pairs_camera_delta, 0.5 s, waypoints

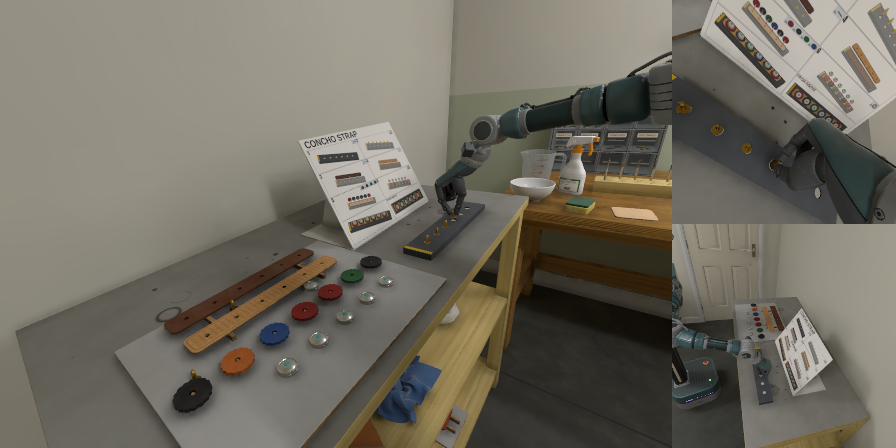R 319 -37 847, 21 94 27, -73 -3 68, 0, tips 15 38 124, 16 55 125, 6 44 67, -10 42 59, -21 40 54. Base. Camera 352, -9 -92 -37

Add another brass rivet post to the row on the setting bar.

position x=+2 y=+3 z=+2 grip=+1 thumb thumb_x=+2 thumb_y=+4 thumb_z=-1 index index_x=+0 index_y=-4 index_z=-1 middle middle_x=+0 middle_y=+0 middle_z=+1 ring ring_x=+0 ring_y=-1 ring_z=+1 little little_x=+0 little_y=+0 little_z=+0
